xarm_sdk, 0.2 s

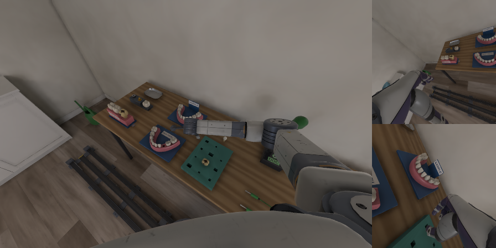R 565 -181 106, -9 -26 -96, 94 -34 0, 16, tips 15 24 125, 15 69 126, 7 43 74, -10 40 66, -21 39 59. L 372 457 498, 0 0 -100, -100 0 0, 96, tips 15 12 123, 21 -106 124, 4 -106 125, -13 -107 122, -28 -104 102. Base. Head -11 50. Camera 126 -14 744, 64 -12 -76, -19 -98 0
right.set_servo_cartesian([565.1, -180.6, 106.2, 179.9, 15.9, 69.9])
right.set_gripper_position(146)
right.move_thumb(14.7, 24.5, 124.6)
right.move_index(14.9, 68.9, 125.7)
right.move_middle(6.6, 43.0, 74.4)
right.move_ring(-9.6, 40.4, 66.0)
right.move_little(-21.0, 39.5, 59.3)
left.set_servo_cartesian([372.0, 457.2, 498.2, -180.0, -0.1, -90.1])
left.set_gripper_position(850)
left.move_thumb(15.0, 12.0, 123.1)
left.move_index(21.1, -105.7, 124.2)
left.move_middle(4.0, -106.2, 125.3)
left.move_ring(-12.6, -106.9, 121.5)
left.move_little(-28.2, -104.4, 102.2)
base.move(0.0, 0.0, 0.0)
head.move(-11.1, 49.6)

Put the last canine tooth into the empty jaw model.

right.set_servo_cartesian([565.4, -248.1, 103.5, 179.8, 18.5, 59.5])
right.set_gripper_position(145)
right.move_thumb(14.6, 24.6, 124.6)
right.move_index(14.8, 68.6, 125.7)
right.move_middle(6.6, 43.1, 74.6)
right.move_ring(-9.6, 40.4, 65.8)
right.move_little(-20.7, 39.5, 59.3)
left.set_servo_cartesian([372.0, 457.0, 497.9, -180.0, 0.0, -90.1])
base.move(0.1, 0.1, 0.0)
head.move(-11.0, 49.6)
